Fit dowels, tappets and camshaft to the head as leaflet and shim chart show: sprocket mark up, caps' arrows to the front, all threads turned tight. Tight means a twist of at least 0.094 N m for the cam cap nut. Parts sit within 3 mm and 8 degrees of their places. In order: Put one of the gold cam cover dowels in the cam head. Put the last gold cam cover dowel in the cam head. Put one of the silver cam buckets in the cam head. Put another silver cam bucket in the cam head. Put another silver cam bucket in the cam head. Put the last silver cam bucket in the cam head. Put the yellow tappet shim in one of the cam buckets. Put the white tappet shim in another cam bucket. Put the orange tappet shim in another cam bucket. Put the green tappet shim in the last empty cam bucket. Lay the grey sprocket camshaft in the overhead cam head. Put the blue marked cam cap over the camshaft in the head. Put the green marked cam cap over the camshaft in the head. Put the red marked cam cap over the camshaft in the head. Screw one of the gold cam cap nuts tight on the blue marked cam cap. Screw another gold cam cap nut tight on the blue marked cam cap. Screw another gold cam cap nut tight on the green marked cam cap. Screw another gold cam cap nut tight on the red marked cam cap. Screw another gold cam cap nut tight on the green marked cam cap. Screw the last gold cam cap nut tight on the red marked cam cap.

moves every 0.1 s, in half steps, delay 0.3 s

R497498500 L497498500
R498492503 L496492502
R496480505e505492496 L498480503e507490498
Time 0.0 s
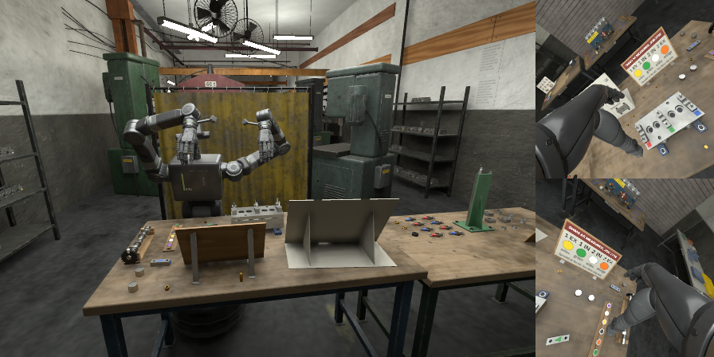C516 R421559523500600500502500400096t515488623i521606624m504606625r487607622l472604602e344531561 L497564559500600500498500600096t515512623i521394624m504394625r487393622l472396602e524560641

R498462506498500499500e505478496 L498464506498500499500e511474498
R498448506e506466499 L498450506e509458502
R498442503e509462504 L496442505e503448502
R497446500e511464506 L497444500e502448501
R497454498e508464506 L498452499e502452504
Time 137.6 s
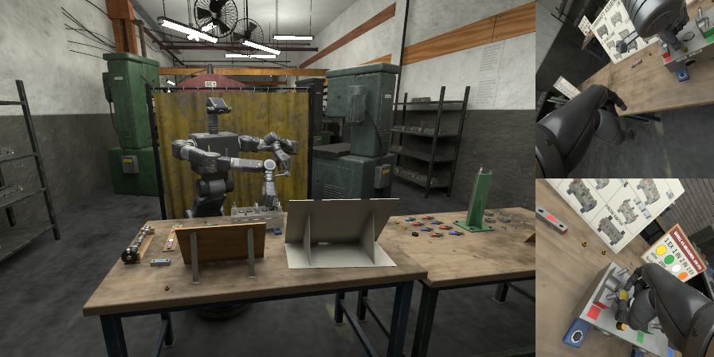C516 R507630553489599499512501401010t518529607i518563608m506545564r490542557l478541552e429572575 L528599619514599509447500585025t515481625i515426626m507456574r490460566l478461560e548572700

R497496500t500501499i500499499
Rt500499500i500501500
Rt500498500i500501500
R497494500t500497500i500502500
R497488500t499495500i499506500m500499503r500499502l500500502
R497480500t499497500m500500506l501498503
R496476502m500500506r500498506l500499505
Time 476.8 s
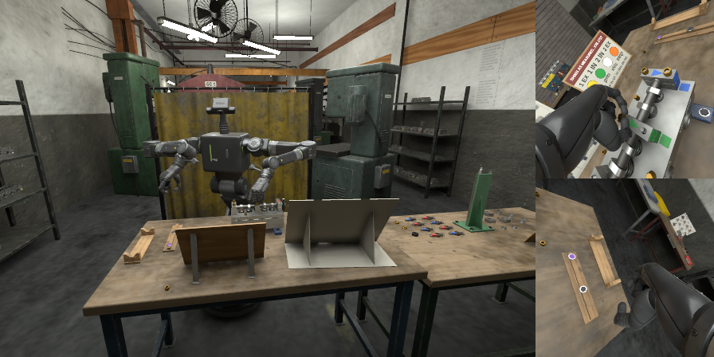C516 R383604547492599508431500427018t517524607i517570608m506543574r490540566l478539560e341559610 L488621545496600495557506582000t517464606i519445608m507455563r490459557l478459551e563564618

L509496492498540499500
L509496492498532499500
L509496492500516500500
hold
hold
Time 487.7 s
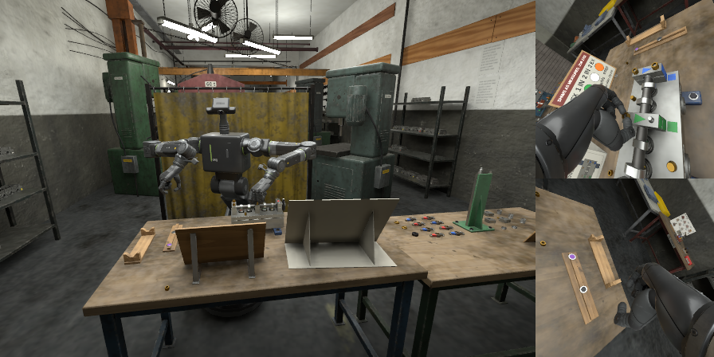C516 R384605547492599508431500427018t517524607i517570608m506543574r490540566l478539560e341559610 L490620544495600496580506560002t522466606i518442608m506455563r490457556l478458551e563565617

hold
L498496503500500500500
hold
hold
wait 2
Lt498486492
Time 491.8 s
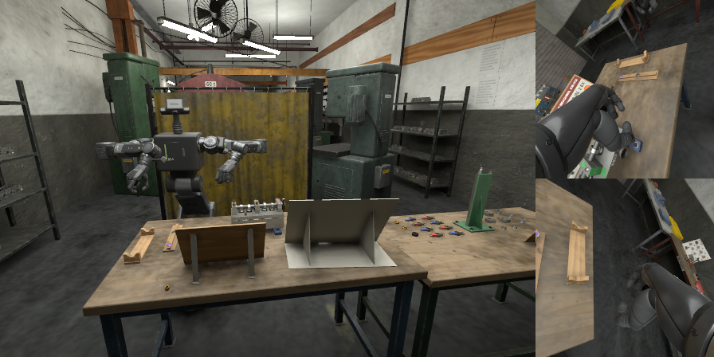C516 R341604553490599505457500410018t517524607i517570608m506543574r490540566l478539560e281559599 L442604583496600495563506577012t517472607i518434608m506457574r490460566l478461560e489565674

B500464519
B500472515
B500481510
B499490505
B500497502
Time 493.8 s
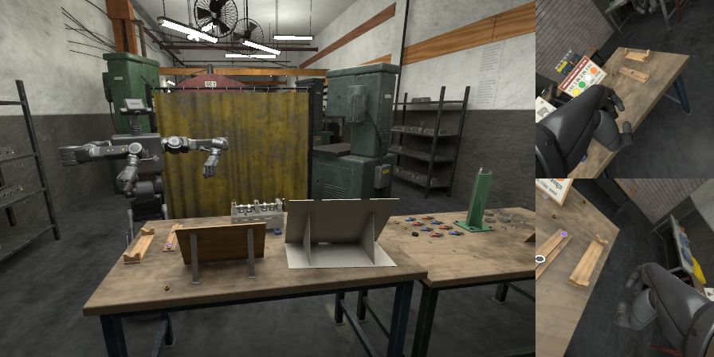C516 R339604542489599500504500400018t517524607i517570608m506543574r490540566l478539560e265559553 L415604616498600494521507598012t517472607i518434608m506457574r490460566l478461560e412565720

B518444580
B518442584
B518442583
B519440585
B519442583
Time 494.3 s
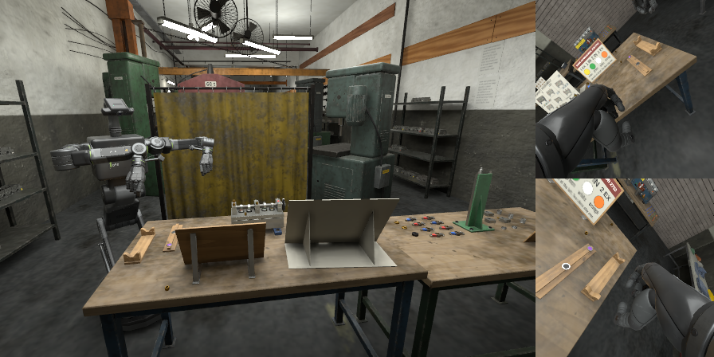C516 R351604539490599497530500405018t517524607i517570608m506543574r490540566l478539560e276559532 L405604630500600493494507600012t517472607i518434608m506457574r490460566l478461560e378565729

B518443582
B518442583
B518444581
B517445579
B516448574
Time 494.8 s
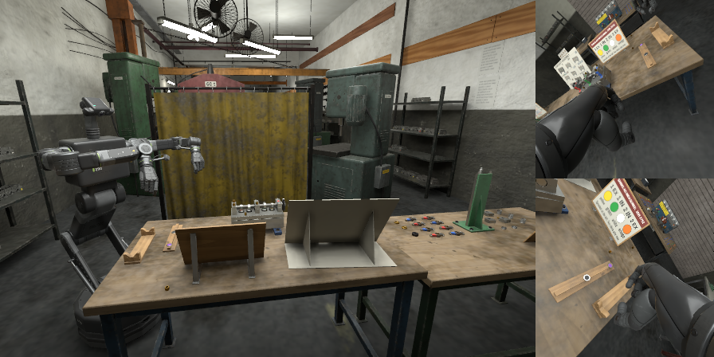C516 R368604540491599494561500421018t517524607i517570608m506543574r490540566l478539560e302559506 L387604644502600494460507591012t517472607i518434608m506457574r490460566l478461560e323565727

B515450571
B514453567
B513455564
B512459559
B511463553
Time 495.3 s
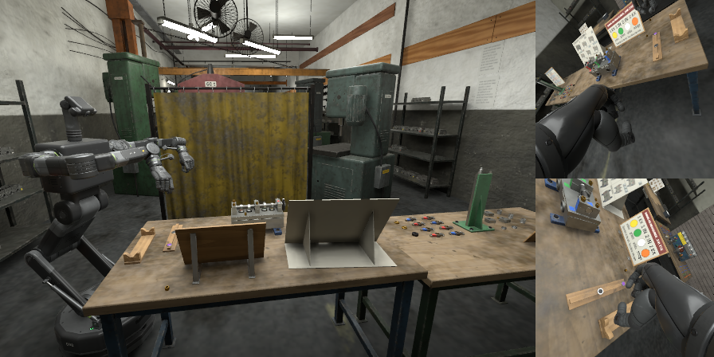C516 R380604545493599491581500442018t517524607i517570608m506543574r490540566l478539560e326559494 L369604651504600495436507576012t517472607i518434608m506457574r490460566l478461560e285565712

B510466548
B509470542
B507474536
B505479529
B504483524
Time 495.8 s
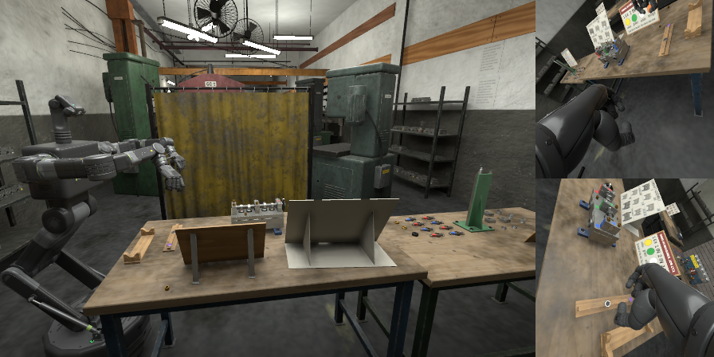C516 R388604551495599490591500460018t517524607i517570608m506543574r490540566l478539560e345559490 L356604652505600496421506561012t517472607i518434608m506457574r490460566l478461560e262565695

B503488517
B502494509
hold
hold
hold
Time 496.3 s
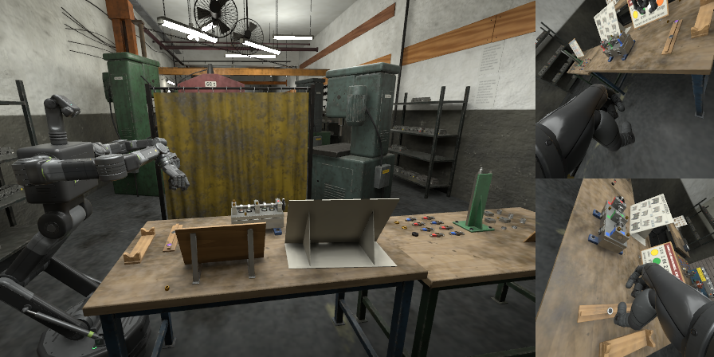C516 R391605554496599490595500468018t517524607i517570608m506543574r490540566l478539560e352559489 L350604651505600496416506554012t517472607i518434608m506457574r490460566l478461560e253565687

hold
hold
hold
hold
hold
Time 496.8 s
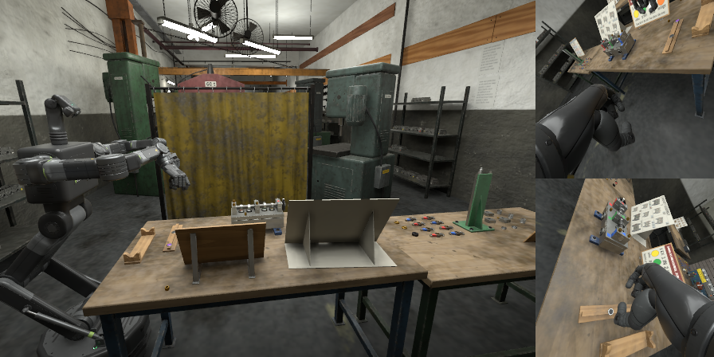C516 R391604555496599490595500468018t517524607i517570608m506543574r490540566l478539560e352559489 L349605652505600496416506554012t517472607i518434608m506457574r490460566l478461560e253565687

R501490486t501504500i501496500
R504482468501498498500t500502499i500498499r500500499l501500499
R509478434503494500500i500498500r499500500l501500500
R515478404503490500500i500499500
R522480378503488500500t500502499i500497499m500500498r500500498l500500498e470494380
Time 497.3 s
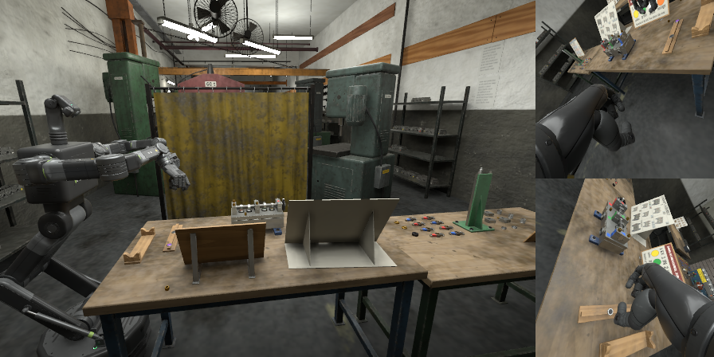C516 R392604553496599490595500469015t517526607i517568608m506543574r490540566l478539560e352558486 L350605652505600496416506554012t517472607i518434608m506457574r490460566l478461560e254565687

R525484364504486498500t500499500i500499500m499500500r501500500l500499500e458494373
R525488361503484500500t500502500i500498500m500500499r500500499l500500499
R524492358503484500500t501501501i500500501m500500501r500500501l500500501
R523494360504486501500t500501500i500499500
R526494356506486499500i500501500r500500501e428510403
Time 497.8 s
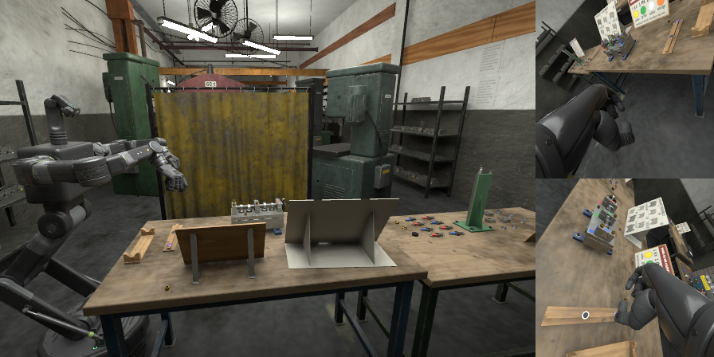C516 R397599526498600492598500478013t517527606i517566607m506543573r490540565l479539559e343557457 L350604651505600496416506554012t517472607i518434608m506457574r490460566l478461560e253565687

R526496359504486498500e425508413
R526498356504486498500e427504427
R526500356503486500500
R526500359503486500500
R526506359503486500500
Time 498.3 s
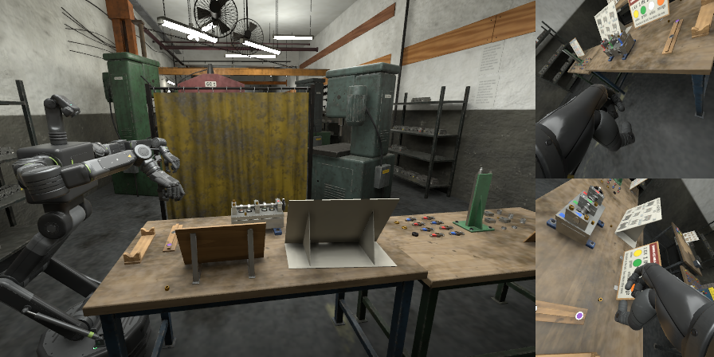C516 R404598490499600495600500491012t517528606i517566607m506543574r490540566l478539560e325560433 L349605652505600496416506554012t517472607i518434608m506457574r490460566l478461560e253565687

R526504359504486498500
R526508362504486498500
R523512370503486500500
R517522400502488501500
R512536431500492500500
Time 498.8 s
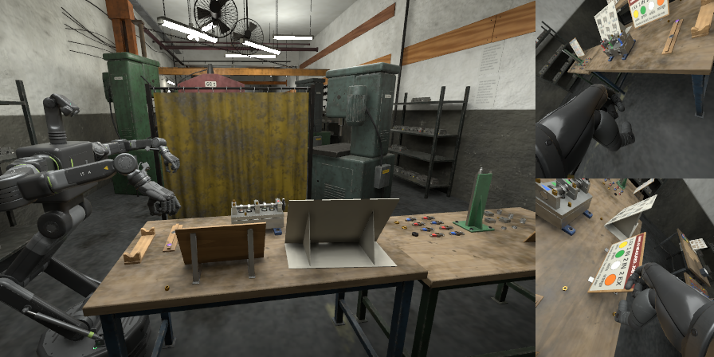C516 R410599454500600499600500504012t517528606i517566608m506543574r490540566l478539560e313562425 L349604651505600496416506554012t517472607i518434608m506457574r490460566l478461560e253564687

R507568468
R501598488e497522498
R500624500e497530500
R499634502e506534505
R499630502
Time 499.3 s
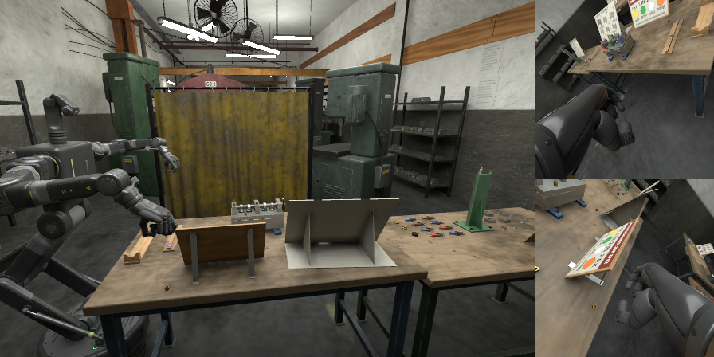C516 R414608435499600500599500511012t517528606i517566608m506543574r490540566l478539560e313565425 L349604651505600496416506554012t517472607i518434608m506457574r490460566l478461560e253564687

R497614500
R499584502
R500550500
R500522500
hold
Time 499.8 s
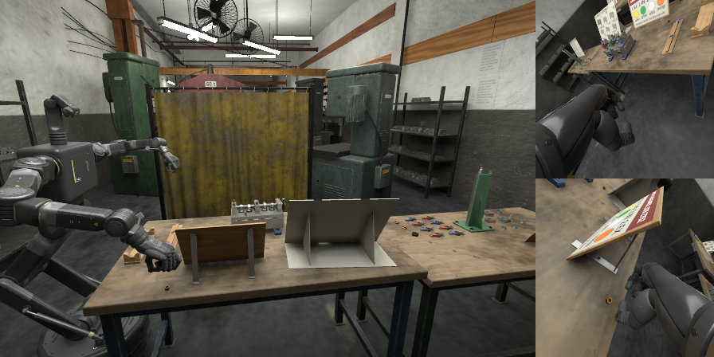C516 R414643434499600500599501511012t517528606i517566608m506543574r490540566l478539560e315576427 L350604651505600496416506554012t517472607i518434608m506457574r490460566l478461560e253565687

hold
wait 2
R499498502
hold
R500498503
hold
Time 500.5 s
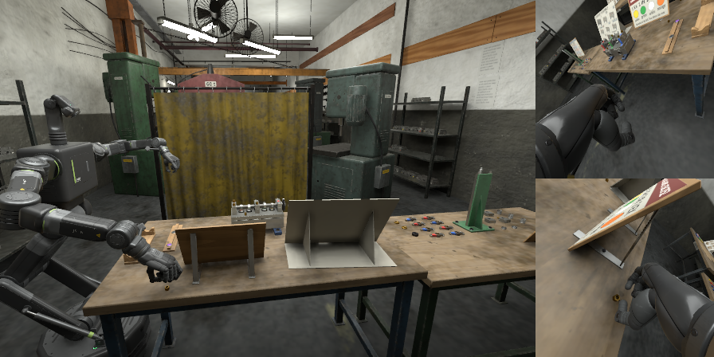C516 R414647434500600500599500511012t517528606i517566608m506543574r490540566l478539560e316577428 L349604651505600496416506554012t517472607i518434608m506457574r490460566l478461560e253565687

hold
hold
R500504500501496498500
R500510500501490498500
R500520500500486500500
R502526501500484500500
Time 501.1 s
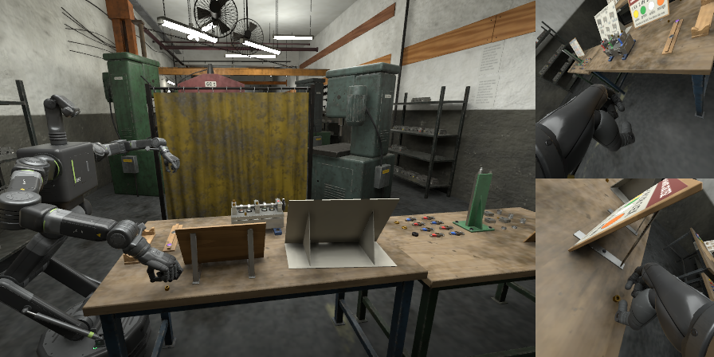C516 R414648435500600500599500512012t517528606i517566608m506543574r490540566l478539560e316577428 L349604651505600496416506554012t517472607i518434608m506457574r490460566l478461560e253565687

R500528500
R498526499
R499518502
R497512500
R500504500
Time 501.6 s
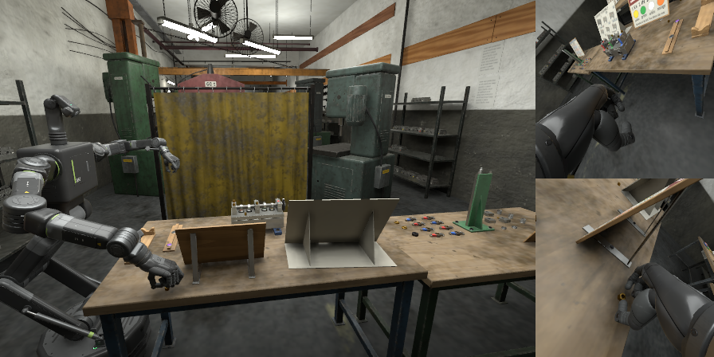C516 R414654435500600500598500521012t517528606i517566608m506543574r490540566l478539560e318581430 L350604651505600496416506554012t517472607i518434608m506457574r490460566l478461560e253565687

hold
R500498500
Rt501502500i500497500
Rt501504500i501495500
hold
Rt500503500i500495500
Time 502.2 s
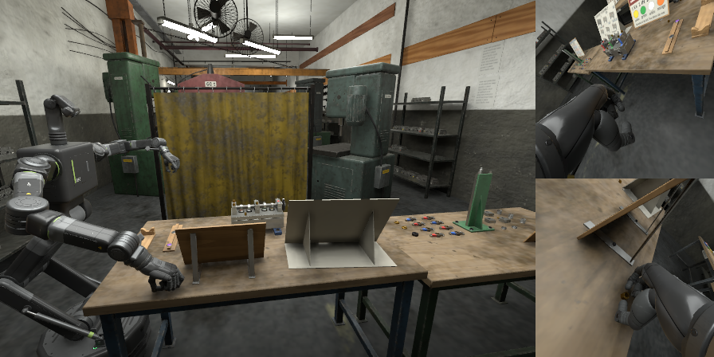C516 R414656435500600500598500521012t517528606i517566608m506543574r490540566l478539560e318582430 L349604651505600496416506554012t517472607i518434608m506457574r490460566l478461560e253565687

Ri500495500
Rt500502500i501495500
Rt500503500i501495500
Rt500500499i500499499
Rt500502498i500497497m500500498r500500498l501500498
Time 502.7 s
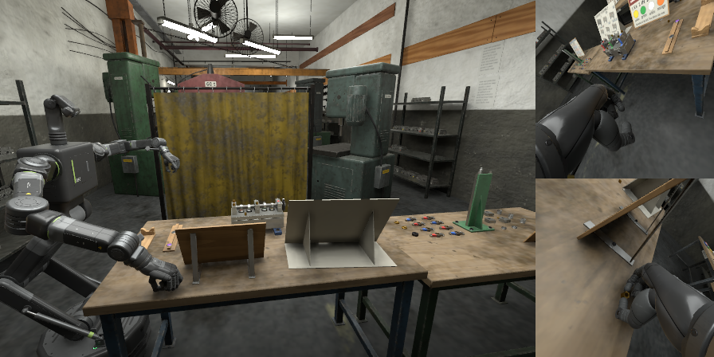C516 R414656435500600500598500521004t518532606i518559608m506543574r490540566l478539560e318582430 L349604651505600496416506554012t517472607i518434608m506457574r490460566l478461560e253565687

Rt501505497i501495496m500500497r500500497
Rm500500497r500500497l501501497
Rt500505498i501494497m500500497r500500497
Rt500505498m500500497r500500497l501500498
Rm500500497r500500497l500500498
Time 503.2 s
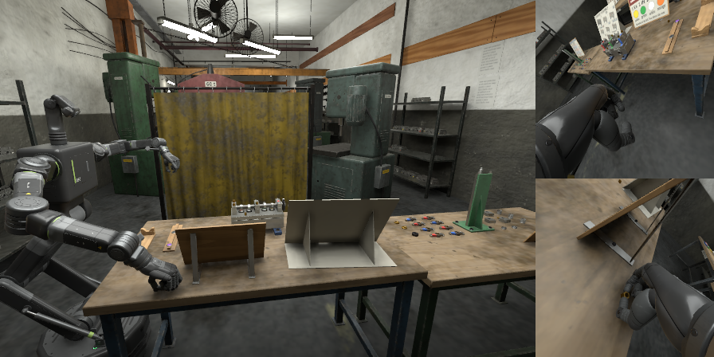C516 R414656435500600500598500521002t518534605i519558607m506543571r490540564l479539558e318582430 L349604651505600496416506554012t517472607i518434608m506457574r490460566l478461560e253565687

hold
Rm500500497r500501497l500500498
R499492502
R499482502m500500497r500501498l500501498
R498464499
